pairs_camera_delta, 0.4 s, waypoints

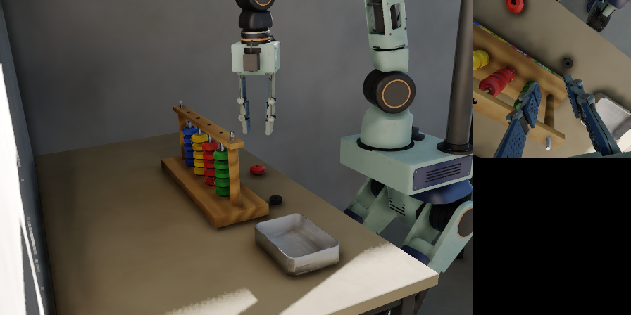R 48 -76 1067, 4 94 34, 96 6 -28, 39. Base. Camera 484, -5 -94 -34

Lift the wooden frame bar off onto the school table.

position x=-82 y=-60 z=+31 rotation rx=-1.0 ry=-25.4 rz=-9.2 grip=+6
